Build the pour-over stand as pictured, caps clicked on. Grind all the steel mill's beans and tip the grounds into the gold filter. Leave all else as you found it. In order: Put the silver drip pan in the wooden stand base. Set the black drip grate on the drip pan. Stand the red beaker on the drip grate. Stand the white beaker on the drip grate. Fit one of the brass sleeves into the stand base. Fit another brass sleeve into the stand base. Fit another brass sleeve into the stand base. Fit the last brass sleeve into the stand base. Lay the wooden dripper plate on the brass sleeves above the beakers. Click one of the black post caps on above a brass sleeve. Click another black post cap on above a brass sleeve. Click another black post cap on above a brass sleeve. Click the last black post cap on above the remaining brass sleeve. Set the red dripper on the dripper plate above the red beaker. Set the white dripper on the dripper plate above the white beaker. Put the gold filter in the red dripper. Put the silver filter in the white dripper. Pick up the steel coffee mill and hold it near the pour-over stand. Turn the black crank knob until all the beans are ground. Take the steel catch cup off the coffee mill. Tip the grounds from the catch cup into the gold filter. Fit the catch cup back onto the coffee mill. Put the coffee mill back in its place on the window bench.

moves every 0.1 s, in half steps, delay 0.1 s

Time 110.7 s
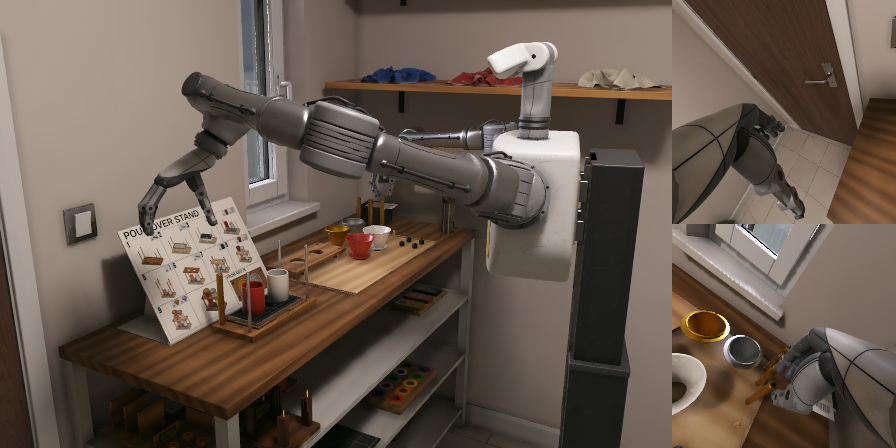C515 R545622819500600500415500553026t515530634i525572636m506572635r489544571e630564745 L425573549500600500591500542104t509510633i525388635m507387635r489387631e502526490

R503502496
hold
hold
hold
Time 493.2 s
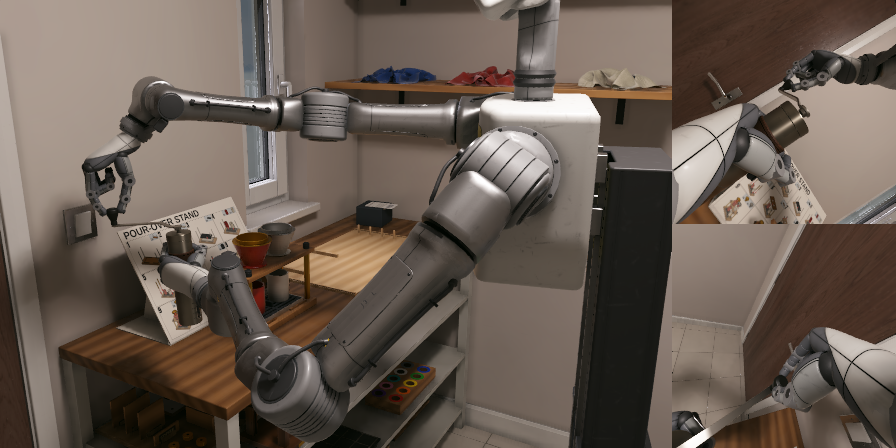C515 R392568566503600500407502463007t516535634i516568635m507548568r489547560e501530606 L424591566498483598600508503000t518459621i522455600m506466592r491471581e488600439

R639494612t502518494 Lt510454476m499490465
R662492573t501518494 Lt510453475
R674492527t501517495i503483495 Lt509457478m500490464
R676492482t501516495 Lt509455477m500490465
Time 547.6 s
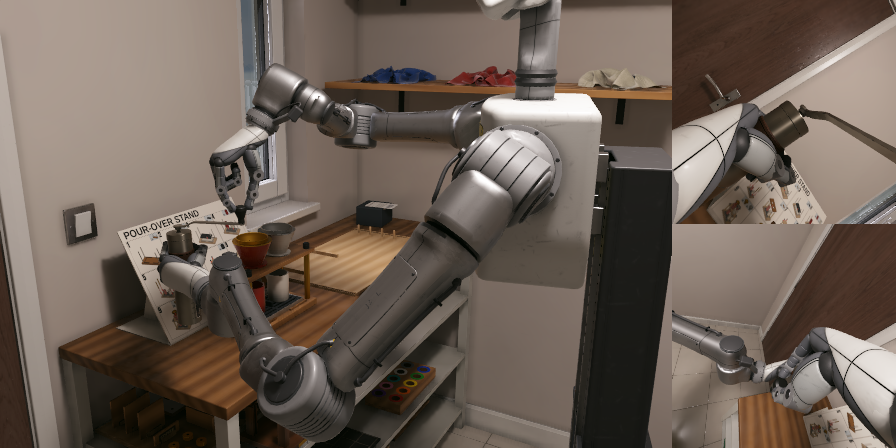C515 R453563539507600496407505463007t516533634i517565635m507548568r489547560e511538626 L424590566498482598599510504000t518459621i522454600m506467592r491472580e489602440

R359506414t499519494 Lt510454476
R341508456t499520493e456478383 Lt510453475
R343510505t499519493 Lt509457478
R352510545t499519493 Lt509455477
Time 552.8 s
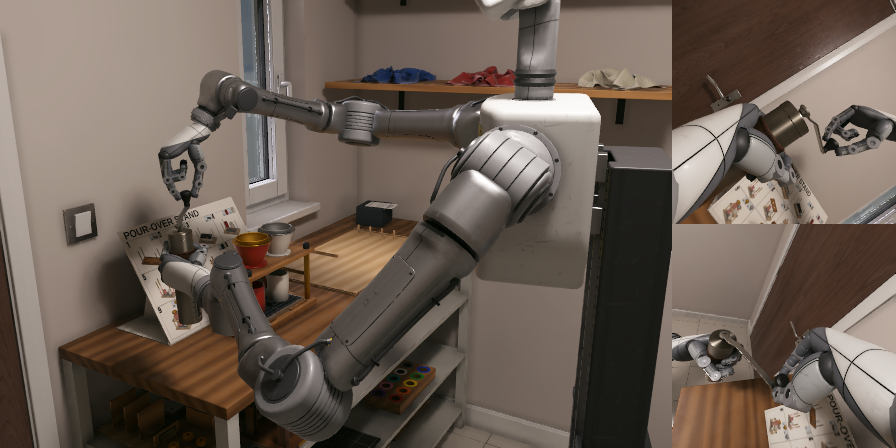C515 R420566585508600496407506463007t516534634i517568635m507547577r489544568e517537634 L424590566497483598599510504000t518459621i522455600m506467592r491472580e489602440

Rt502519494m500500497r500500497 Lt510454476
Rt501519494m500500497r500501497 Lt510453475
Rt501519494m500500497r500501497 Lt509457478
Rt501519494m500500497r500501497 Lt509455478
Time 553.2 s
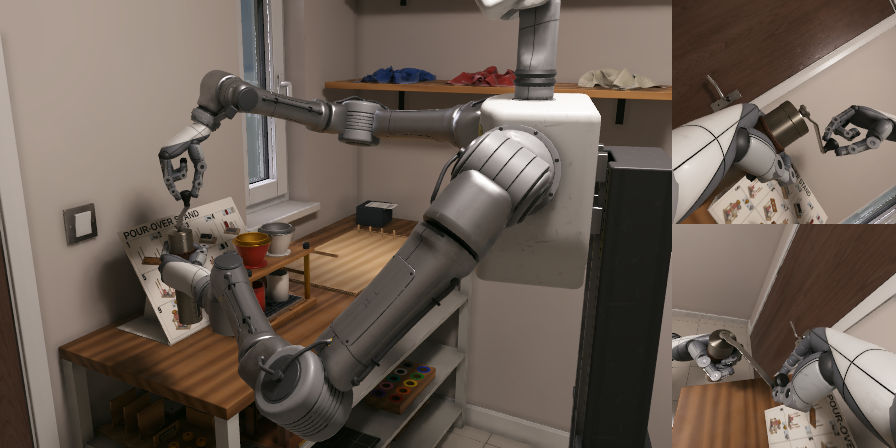C515 R420566585508600496407506463007t516534634i517568636m507547572r489544563e517537634 L424590566497483598599510505000t518459621i522454600m506467592r491472580e489602440

Rt501515495i502485495 Lt510454477
Rt500506499i500494499m500500501r500500501 Lt510453475m499489465
Rt500499500i500501500 Lt509456478
Lt510455477r501483470
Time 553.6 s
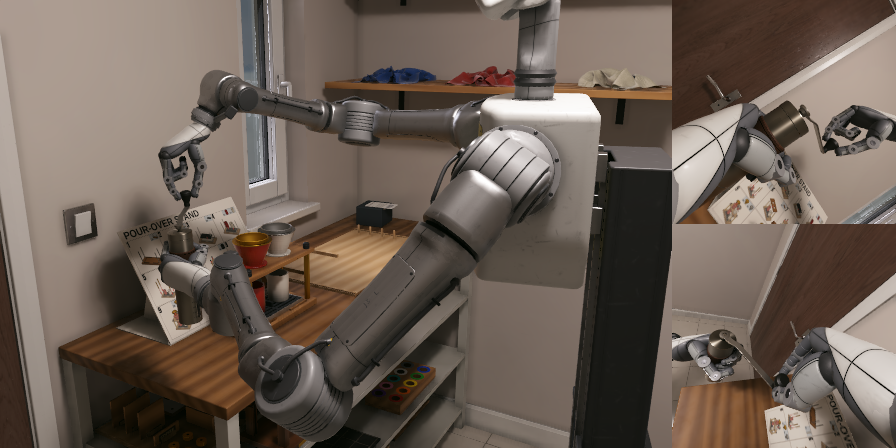C515 R420566585508600496407506463009t516533634i517569636m507547571r489545562e517537634 L424590566497483598599510505000t518459621i522454600m506467592r491472580e489602440

Rt500499500 Lt510454476
Ri500500499 Lt510453475
Rt500498500i500502500 Lt509456478
Rt499496500i500504500 Lt509455477
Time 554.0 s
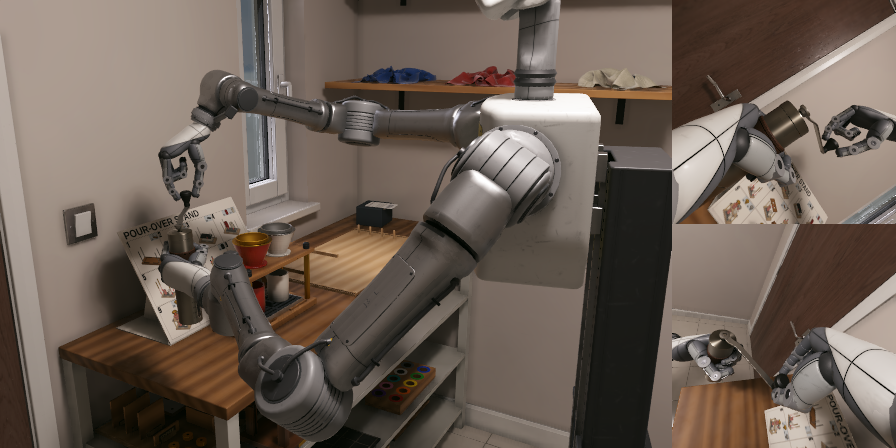C515 R420566585508600496407506463011t515532634i517571636m507547572r489545563e517537634 L424590566497483598599510505000t518459621i522455600m506467592r491472580e489602440

Lt510454476
Rm500500503r500499503 Lt510453475
Ri499500500m500500506r500499506 Lt509457478
Rm500500506r500499506 Lt509455477
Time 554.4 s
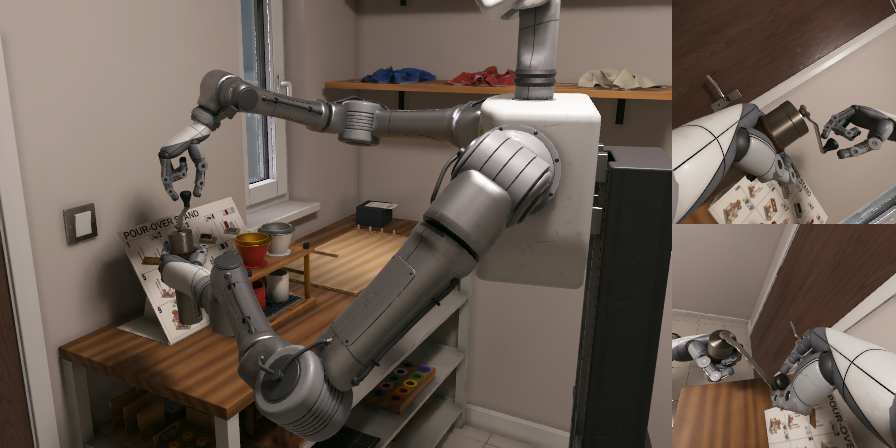C515 R420566585507600496407505463017t515528634i517574636m507547574r489544565e517537634 L424590566497483598599510505000t518459621i522455600m506467592r491472580e489602440

R504496501t500502500i499498500m500500505r500500505 Lt510454477
Rt501505500i500495500 Lt510453475
Rt501505500i500494500 Lt509457478
R502498498t501505500i501493500 Lt509455477
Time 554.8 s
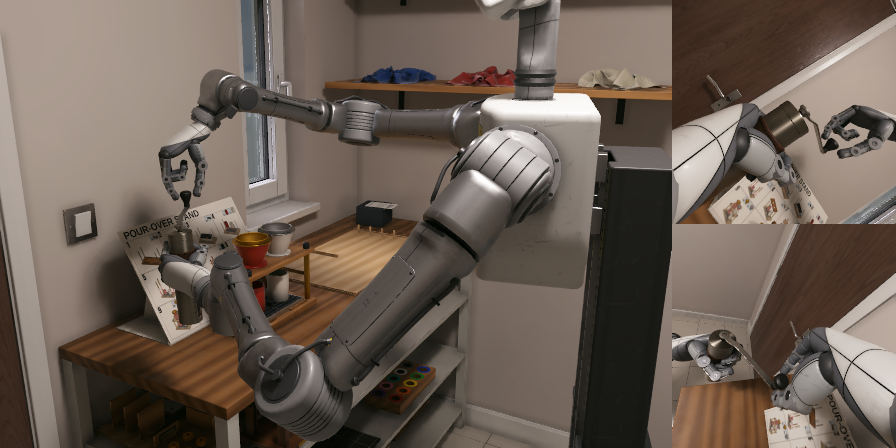C515 R420566585507600496407505463013t515530634i516573636m507547579r489544571e517537634 L424590566497483598599510505000t518459621i522455600m506467592r491472580e489602440

Rt501504500i500498499 Lt510454476m500489465
Rt500506498i501492497 Lt510453475
Rt501513496i502486496m500500497r500500497 Lt509457478
Rt501518494i503480494 Lt509455478
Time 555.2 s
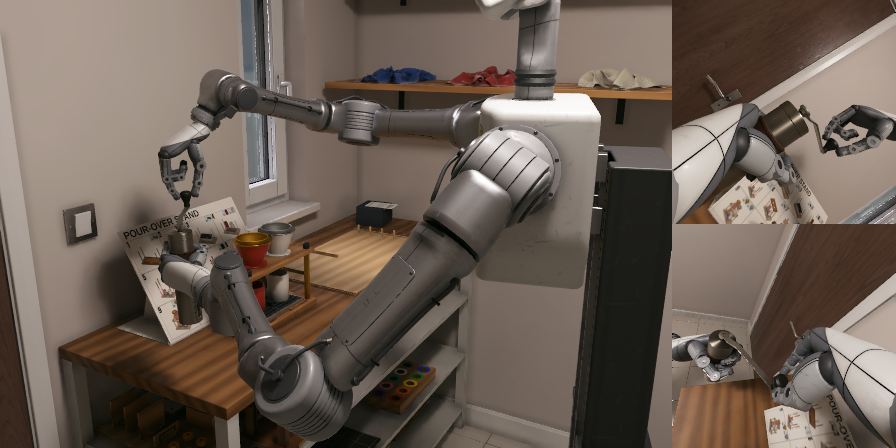C515 R420566585508600496407506463009t516533634i516569635m507547580r489544571e517537634 L424590566497483598599510505000t518459621i522455600m506467592r491472580e489602440

Rt502518494m500500496r500500497 Lt510454477
Rt502518494m500500497r500500497 Lt510453475
Rt501518494m500500497r500500497 Lt509456478
Rt501518494m500500497r500500497 Lt510455477
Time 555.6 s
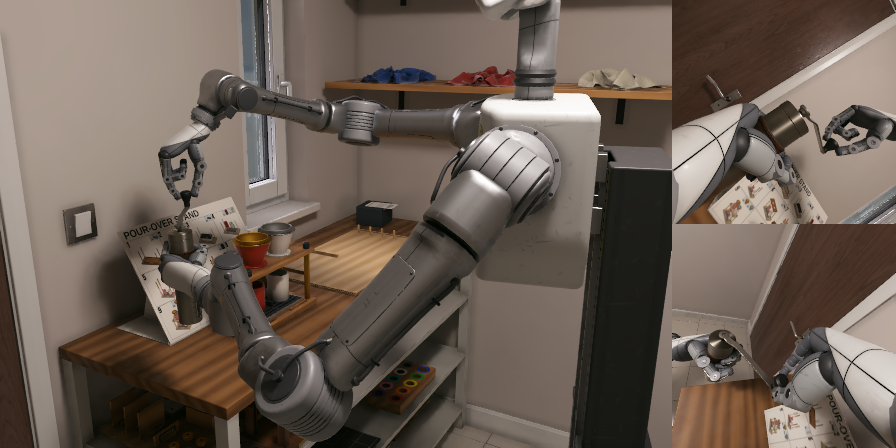C515 R420566585508600496407506463008t516534634i516568636m507548575r489544566e517537634 L424590566497483598599510504000t518459621i522454600m506467592r491472580e489602440

Rt501518494m500500497r500501497 Lt510454476
Rt501518494m500500497r500501497 Lt510453475
Rt501518494m500500497r500501497 Lt509456478i498498457
R508496499t501518494m500500497 Lt509455477
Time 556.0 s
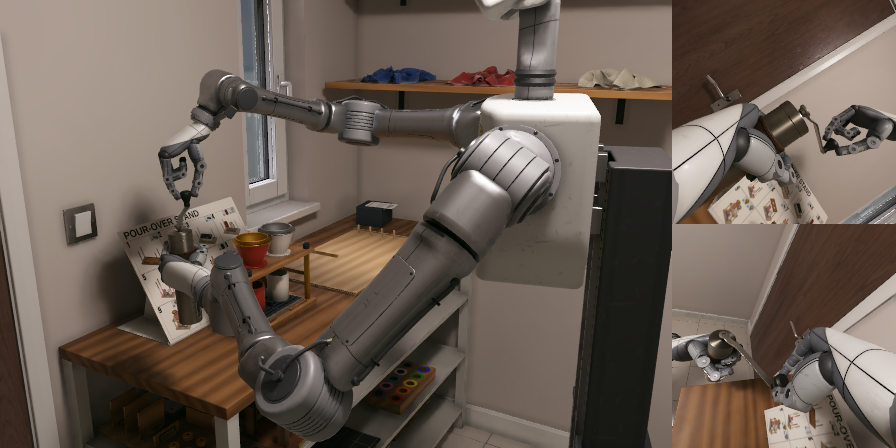C515 R420566585508600496407506463008t516534634i516568636m507548571r489545563e517537634 L424590566497483598599510505000t518459621i522454600m506467592r491472580e489602440

R535496500t501518494m500500497r500501498 Lt510454476
R570496496t501517494i503480493m500501498 Lt510453475r500483470
R614492474t501517495r500501499 Lt509456478i499498457
R644488444t501517495 Lt509455478
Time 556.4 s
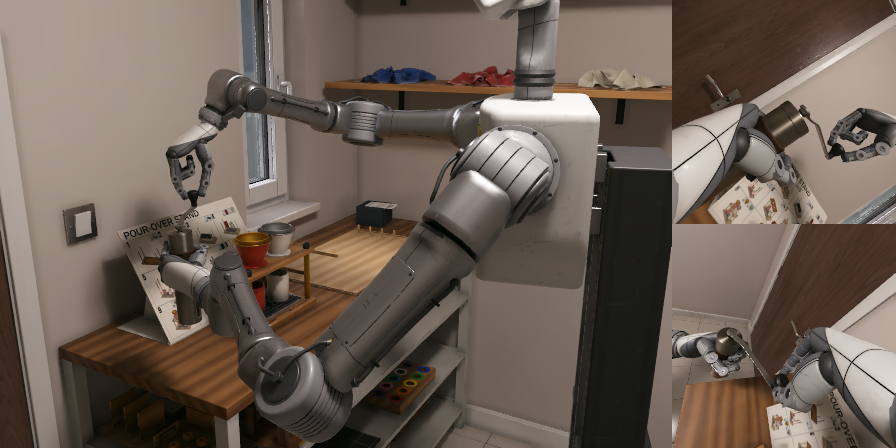C515 R429566584507600496407505464008t516534634i516569636m507548568r489546560e525538642 L424590566498483598599510504000t518459621i522455600m506467592r491472580e489602440

R637486402t501518495i503481494 Lt510454476
R609486367t501518494e484496487 Lt510453475m499489465
R563490337t501518494 Lt509456478
R521492323t501517494 Lt509455477
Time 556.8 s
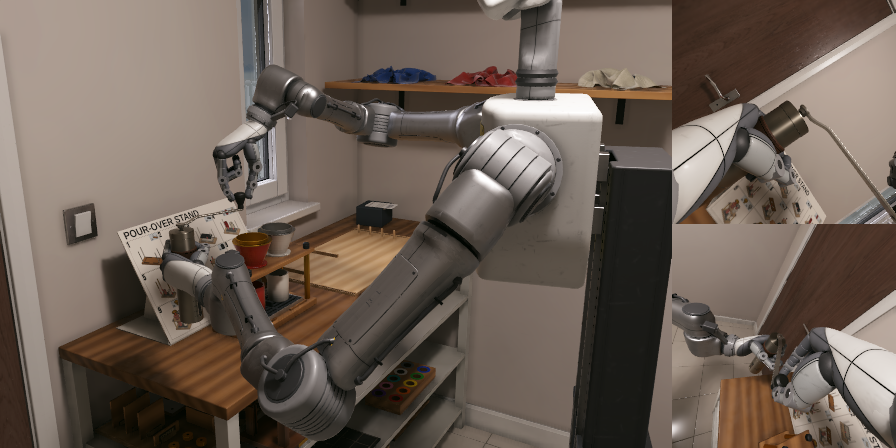C515 R455564563506600496407504464008t516534634i516569636m507549568r489546560e523538640 L425589567498482598599510504000t518459621i522455600m506467592r491472580e489602440

R474494327t501517494 Lt510454476r501483470
R435496340t501517495 Lt510453475
R397500368t501517495 Lt509457479
R370502398t501517494 Lt509455478
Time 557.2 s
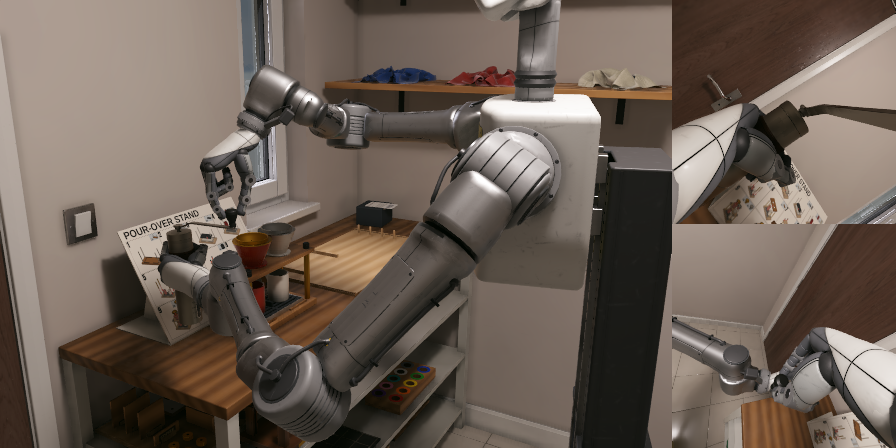C515 R447564529508600497407507463009t516534634i516569636m507549568r489546560e504536613 L424590566498483598600509504000t518459621i522455600m506467592r491472580e488601439

R346504442t501518494 Lt510454476
R332506483t501519494 Lt510453475
R345508529t501520494e476480404 Lt509456478
R363508563497500506500t501519494i503483494e484470420 Lt509455477
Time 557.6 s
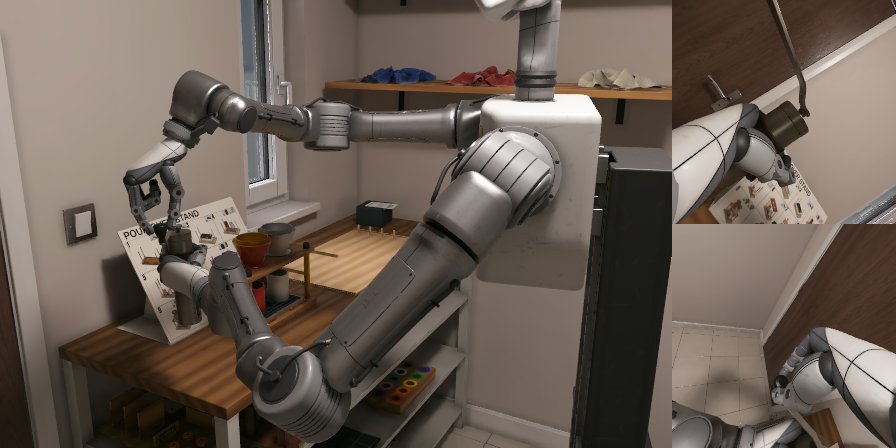C515 R414566518510599497408508463010t515532634i517567635m507549568r489546560e496532588 L423590565498483598600509504000t518459621i522454600m506467592r491472580e488601439

R394506581t502520494e491466437 Lt510454476e497498508
R433502582t502520494i503484494e495476459 Lt510453475
R460500574t502520494 Lt509457478i500498457m500489465e495500505
R469500572t502520494 Lt509455478
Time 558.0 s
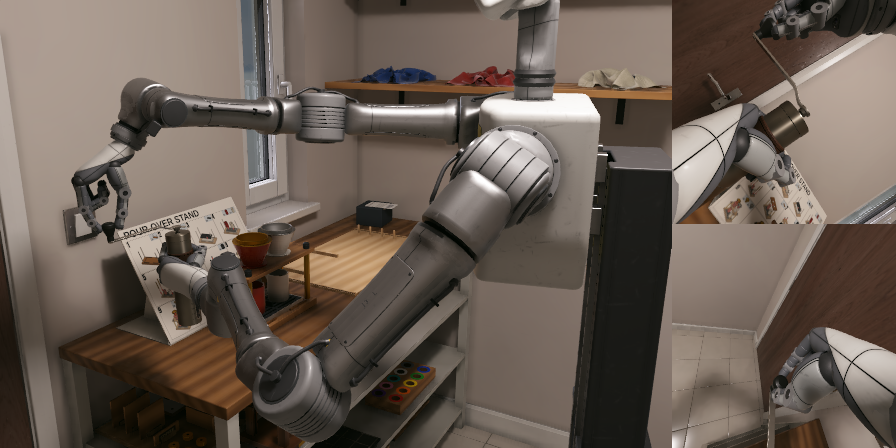C515 R394567533509599496408507462010t515532634i517567635m507549568r489546560e494526580 L424590566498482598600509503000t518459621i522455600m506467592r491472580e489601440

R471502570t502520494 Lt510454477
R484500601t502520494 Lt510453475
R506500639t502520494 Lt509456478i499498457
R532500654t502520494 Lt510455477
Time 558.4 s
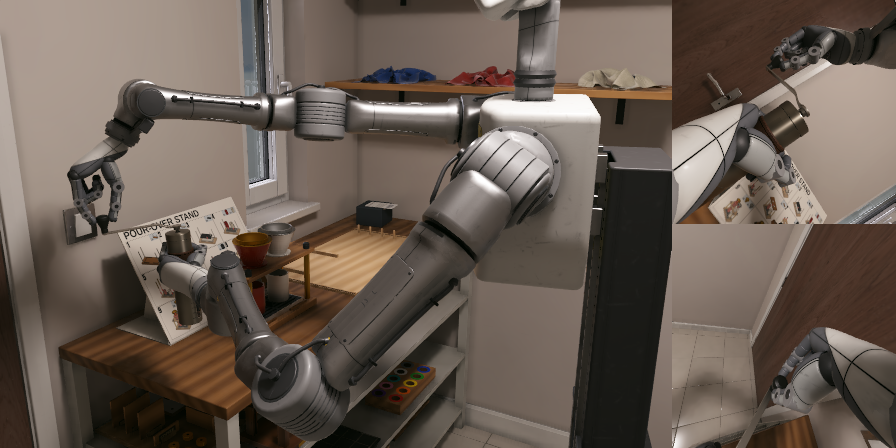C515 R388568546508600496407506463010t515532634i517566635m507549568r489546560e494525575 L423590566499483598600508503000t518459621i522455600m506467592r491472580e488601439

R556496634t502519494 Lt510454476
R570496610t502520494 Lt510453475
R590492589t502519494i502482494 Lt509456478
R621490574t502519494e579524648 Lt509455477
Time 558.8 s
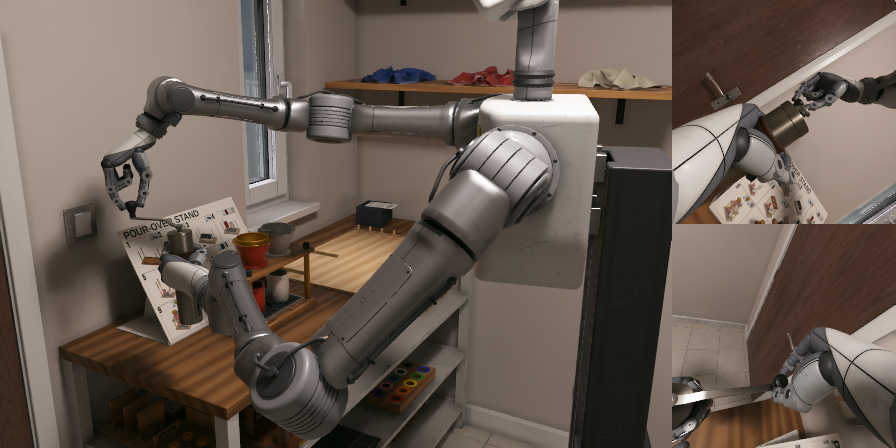C515 R398568576507600496407505463009t516533634i517568635m507549568r489546560e504533615 L424590567498484599600509503000t518459621i522455600m506467592r491472580e488601439

R648488557t502518494e600520648 Lt510454476m499489465
R668488526t502518495e602514626 Lt510453475
R675488484t501517495 Lt509457478
R666486436t501517495 Lt509455478
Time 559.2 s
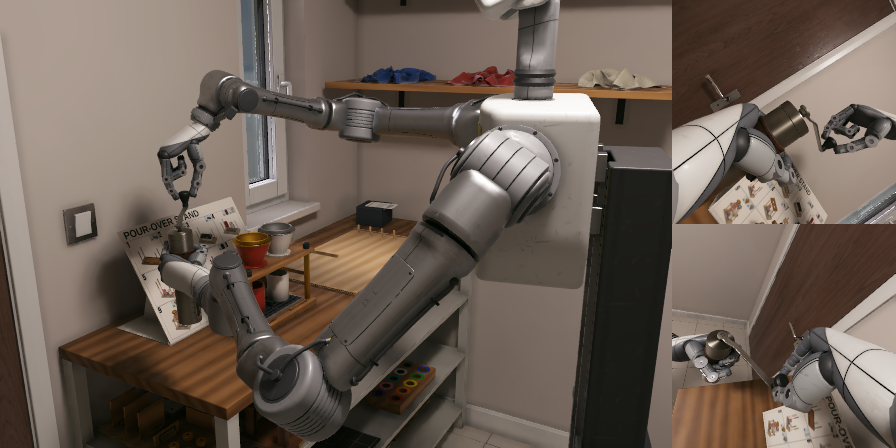C515 R429566585506600496407504463008t516534634i516569636m507549568r489546560e526536643 L424590566498483599599510504000t518459621i522455600m506467592r491472580e489602439

R641486393t502518494 Lt510454477
R605488356t502518494 Lt510453475
R564490333t501518494 Lt509456478
R519492325t501518494 Lt509455477
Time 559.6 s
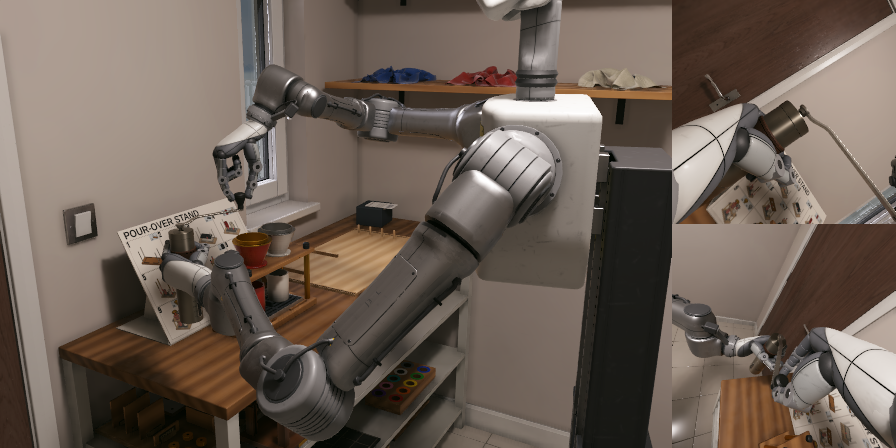C515 R454564562506600496407504463009t516534634i516569636m507549568r489546560e523536640 L424590566498482598599510504000t518459621i522455600m506467592r491472580e489602440

R476494327t501518494 Lt510454476
R433498342t501518494e404490363 Lt510453475r501483471
R396500366t501518494e419488360 Lt509456478
R365504403t501518494e435484365 Lt509455477m500489465
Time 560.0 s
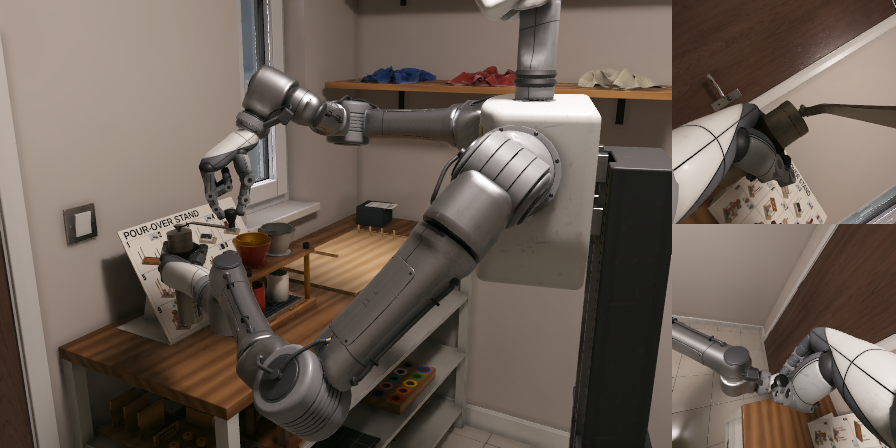C515 R449564532508600496407506463009t516534634i516569636m507549568r489546560e507535620 L424590566498483598600509504000t518459621i522455600m506467592r491472580e488601439

R345506444t501518494 Lt510454476
R335506491t501518494 Lt510453475
R344508533t502519494e477480400 Lt509457478e499500508
R372506567t502519494e488478429 Lt509455478
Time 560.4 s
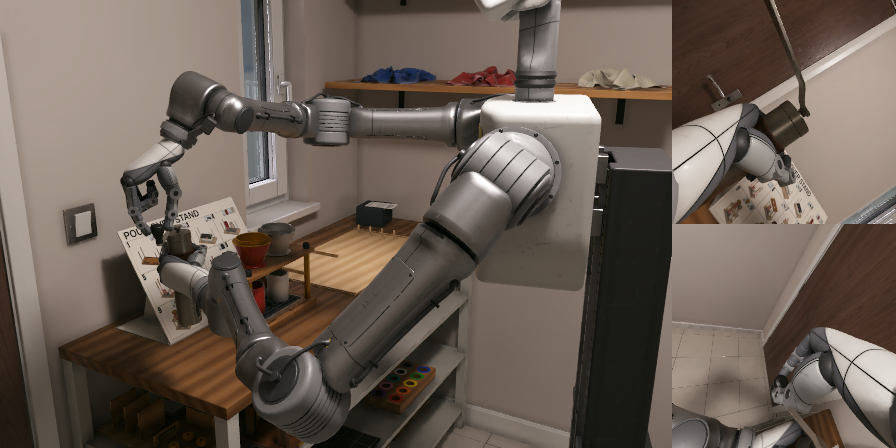C515 R413566519510599496408508462009t516532634i517567635m508549568r489546560e496529588 L423590565498483598600509504000t518459621i522454600m506467592r491472580e488601439

R395502587t502520494 Lt510454477e499498508
R421504600t502520494 Lt510453475
R448504609t502520494i503484494 Lt509456478
R465506618t502520494 Lt510455477
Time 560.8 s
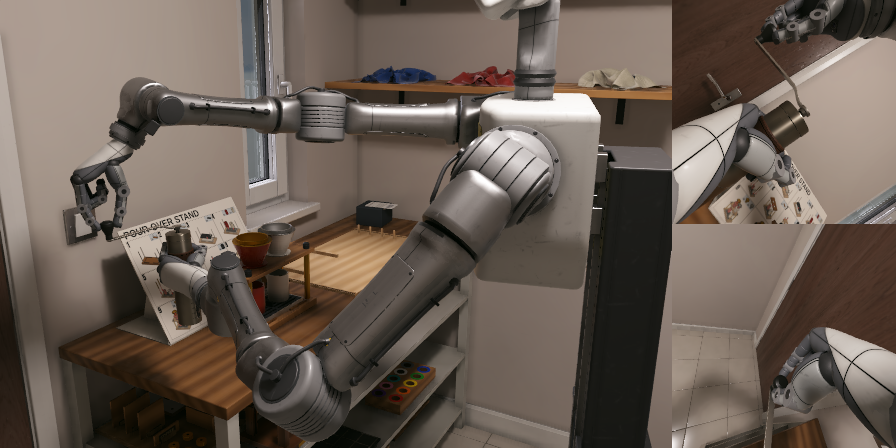C515 R392568536509599496408507462009t516532634i517567635m508549568r489546560e494526577 L424590566498483598600509503000t518459621i522454600m506467592r491472580e488601440

R487502620t502519494e502482502 Lt510454476
R512498614t502520494i502484495e511492585 Lt510453475
R532496619t502520494e519506633 Lt509456478m499489465e501502506
R550496617t502520494 Lt509455477
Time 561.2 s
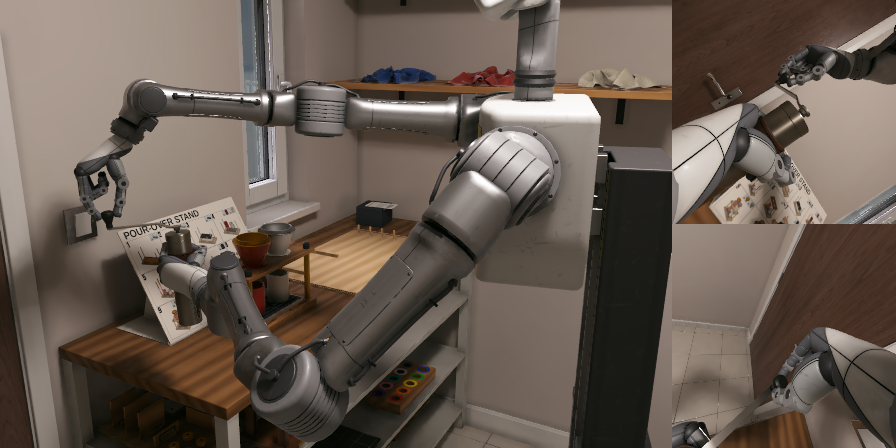C515 R389568559508600496407506463009t516533634i517567635m507549568r489546560e496524591 L423590566499483599600508503000t518459621i522455600m506467592r491472580e488600440

R574496609t502519494 Lt510454476
R592492598t502519494i503482494 Lt510453475
R622492578t502519494e587506653 Lt509457478
R650488559t502518494e604498648 Lt509455477e503506509
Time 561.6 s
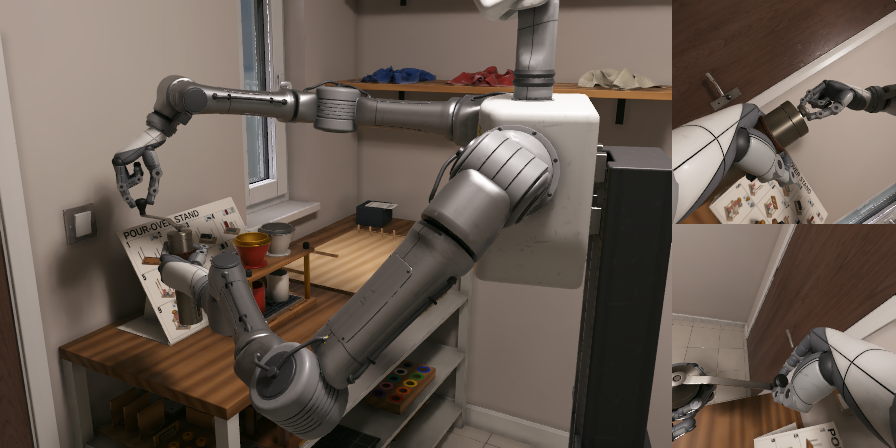C515 R404568580507600496407505463009t516534634i517568636m507549568r489546560e510526625 L424590567498484599600509503000t518459621i522455600m506467592r491472580e488601439

R669488522t502518494e604496624 Lt510454477
R676488480t502517494e597494596 Lt510453475e497502508
R664486432t502517494 Lt509457478
R643488391t502518494 Lt509455477
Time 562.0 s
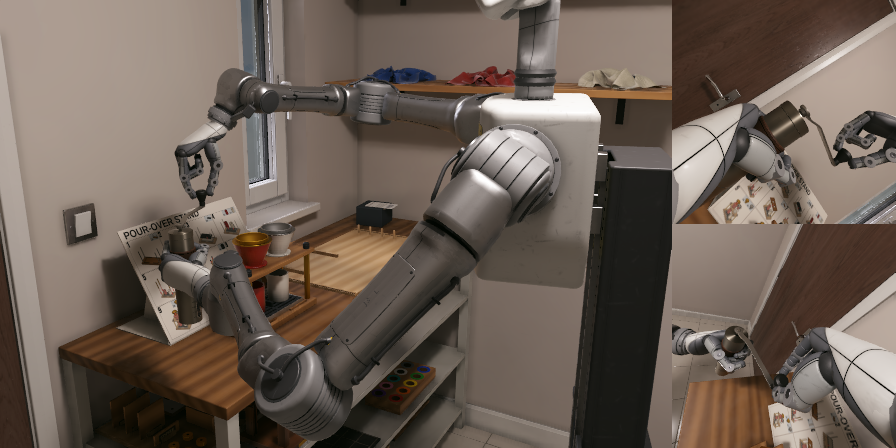C515 R437565582506600496407504463008t516534634i517569636m507549568r489546560e531524647 L424590566498483599599510504000t518459621i522455600m506467592r491472580e489602440

R604488358t502518494 Lt510454477
R568490333t502518494 Lt510453475m500489465
R521494323t502518494e405494408 Lt509457478
R476496325t502518494e393492380 Lt509455477
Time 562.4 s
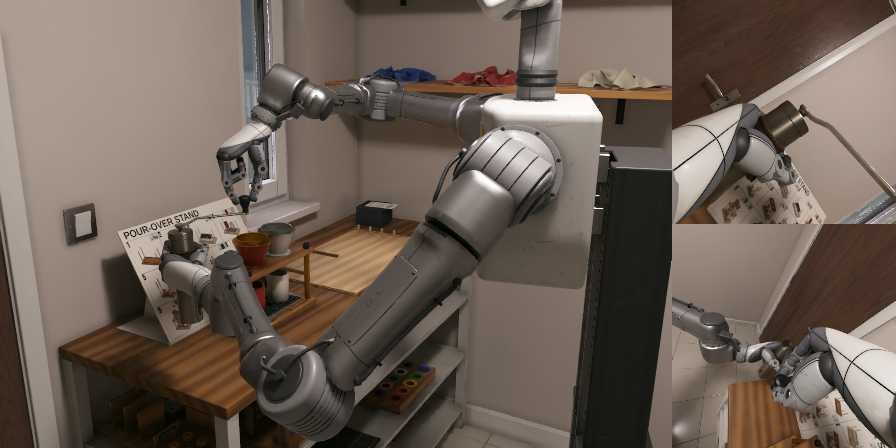C515 R456563553507600496407505463008t516534634i517569636m507549568r489546560e520523637 L424590566498482598599509504000t518459621i522455600m506467592r491472580e489602440

R433498342t502518494e397496360 Lt510454476
R396500366t502518494e412504356 Lt510453475
R365504401t502518494e432506366 Lt509457479
R344506442 Lt509455478
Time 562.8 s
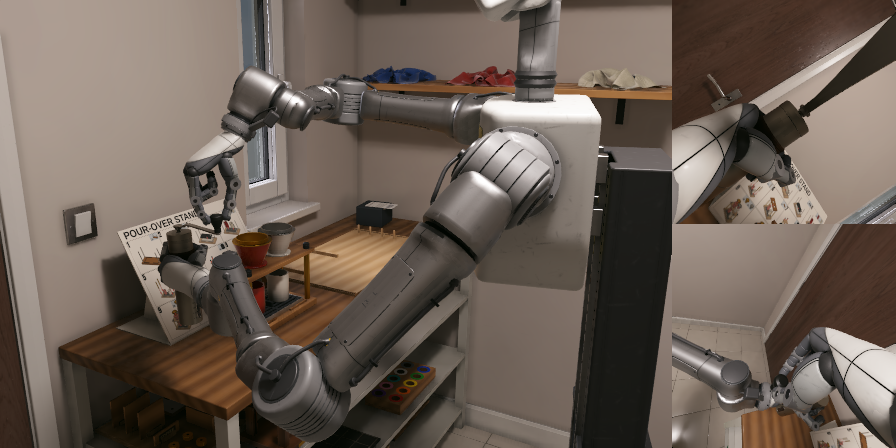C515 R439564523509600497407507463009t516534634i517568636m507549568r489546560e502522608 L424590566498483598600509504000t518459621i522455600m506467592r491472580e488601439

R339508490 Lt510454476
R346508534 Lt510453475
R369506564e481502411 Lt509456478
R405504581e491496437 Lt509455477
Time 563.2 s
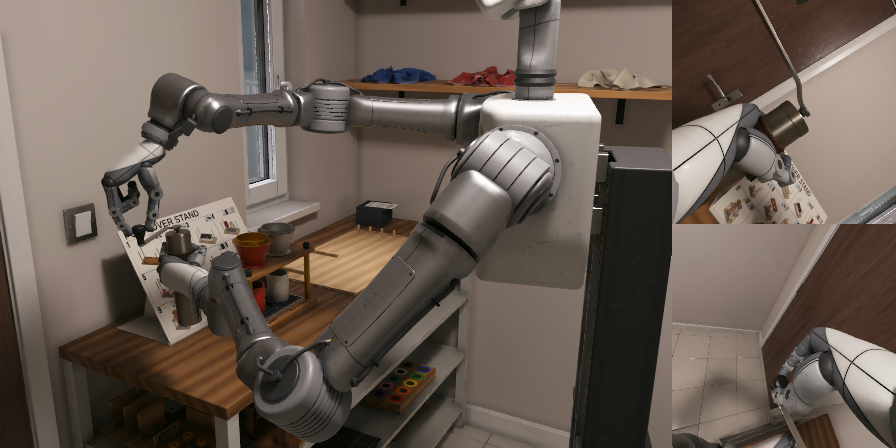C515 R406567522510599496408508462009t516532634i517567636m507549568r489546560e495523586 L423590565498483598600509504000t518459621i522454600m506467592r491472580e488601439

R430500587 Lt510454476m499489465
R444502596 Lt510453475
R462504623 Lt509457478
R482504649 Lt509455477i498498457
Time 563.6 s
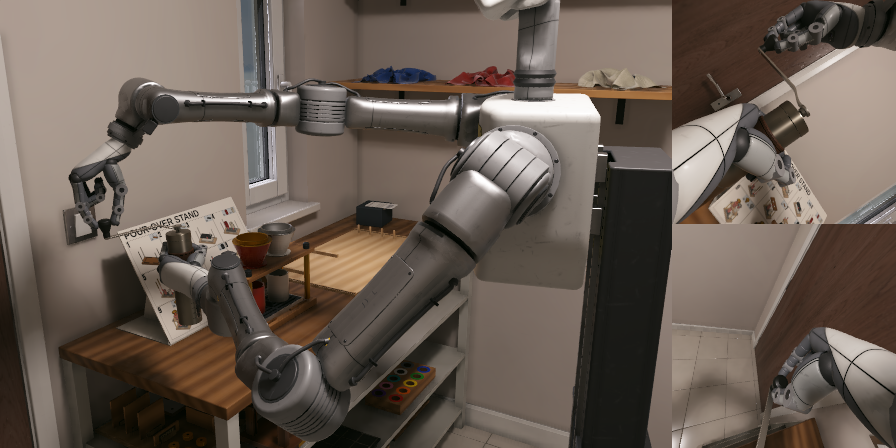C515 R390568540509599495408507462009t516532634i517567636m507549568r489546560e494523576 L424590566498483598600509503000t518459621i522454600m506467592r491472580e488601439

R510502640 Lt510454477
R533498609 Lt510453475
R545496591 Lt509457478
R547496581 Lt509455477i499498457
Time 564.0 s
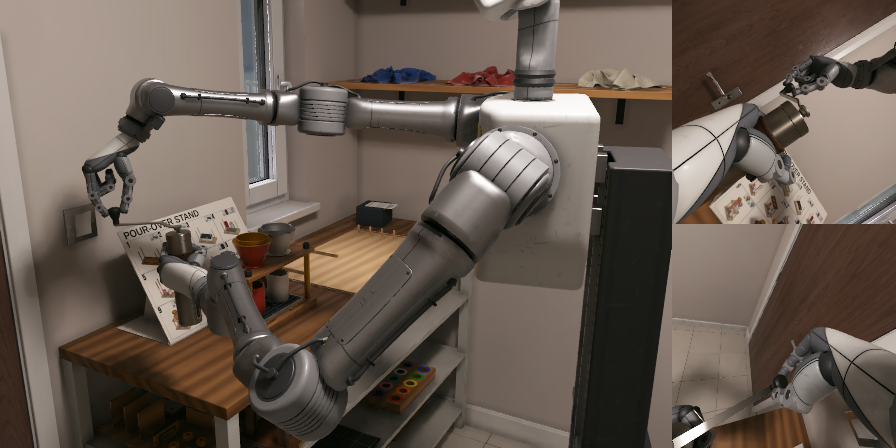C515 R390568563508600496407506463009t516533634i517567636m507549568r489546560e496525592 L424591566499483599600508503000t518459621i522455600m506467592r491472580e488600439

R568494577 Lt510454476
R602492579 Lt510453475
R621492572e582508643 Lt509457479
R620492546e578502611 Lt509455478m500489465e501504508
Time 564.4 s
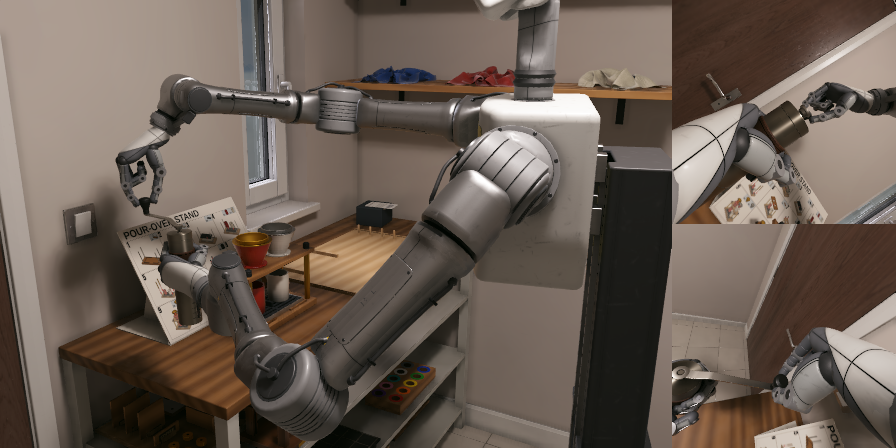C515 R406567581507600496407505463009t516534634i517568636m507549568r489546560e512528627 L424590566498483599599510504000t518459621i522455600m506467592r491472580e489601439

R597494517e558500571 Lt510454476
R555498500 Lt510453475r501483470
Lt509456478
Lt509455477
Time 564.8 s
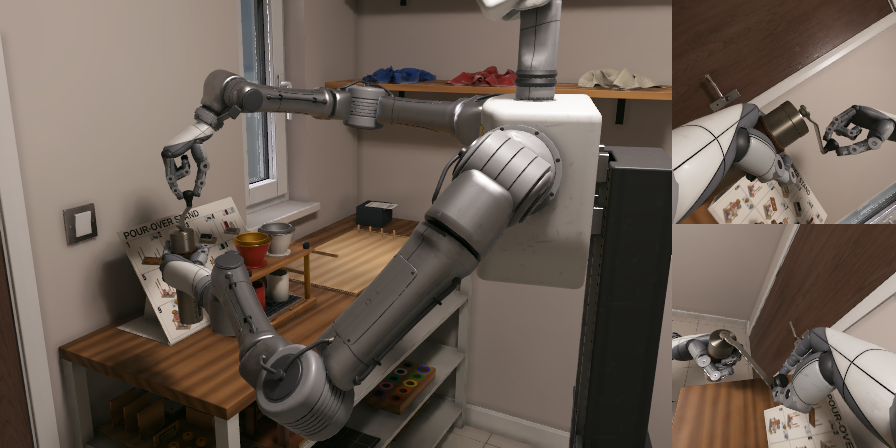C515 R422566585506600496407504463008t516534633i517568636m507549568r489546560e520527637 L425590566498483599599511504000t518459621i522455600m506467592r491472580e489602440

Lt510454476
Lt510453475
Lt509457478
Lt509455478
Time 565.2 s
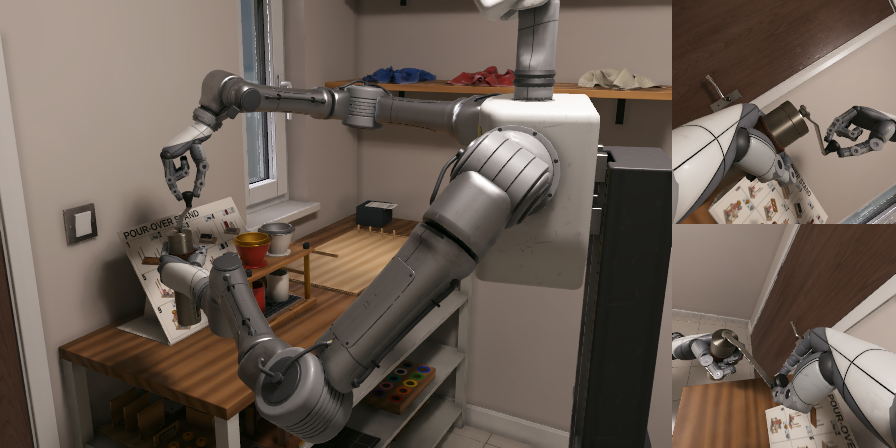C515 R421566585508600496407505463008t516534633i517568636m507549568r489546560e520527637 L424590566498483598599510504000t518459621i522455600m506467592r491472580e489602440

Lt510454477
Lt510453475i500498457
Lt509456478
R504500499 Lt509455477
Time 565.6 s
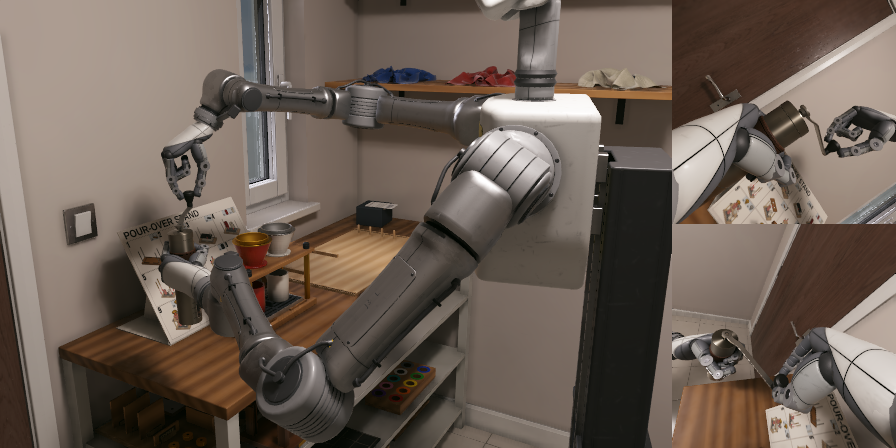C515 R422566585508600496407505463008t516534633i517568636m507549568r489546560e520527637 L424590566498483598599510504000t518459621i522455600m506467592r491472580e489602440

Lt510454476
Lt510453475
Lt509456478
Lt509455477i499498457
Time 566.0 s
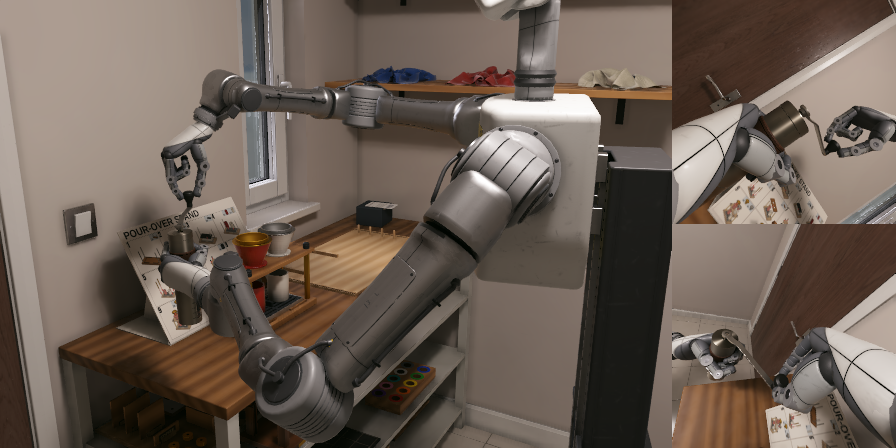C515 R422566585508600496407505463008t516534633i517568636m507549568r489546560e520527637 L424590566498483598599510504000t518459621i522455600m506467592r491472580e489602440

Lt510454476
Lt510453475
Lt509457478
Lt509455478
